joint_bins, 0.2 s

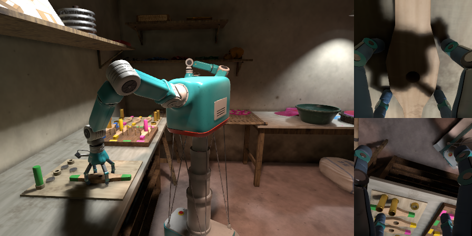R joints 44 102 -21 110 -69 105 119, 339 -470 311, 0 0 -100, 0 100 0, 126, tips 0 -73 123, 72 0 123, 0 72 123, -72 0 123. L joints 53 117 -102 116 -85 39 -6, 205 582 25, 0 -1 -100, 98 -22 0, 96, tips 0 55 124, 55 0 123, 0 -55 123, -55 0 123. Torso joints 474. Base. Camera -520 1079 499, 52 -82 -25, -84 -54 -1

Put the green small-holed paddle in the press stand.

128 128 128 128 128 128 128 255 128 128 128 128 128 128 128 128 128 128 128 128 128 128 128 127 129 128 127 159 128 119 128 120 128 128 128 136 128 136 128 128 128 128 128 128
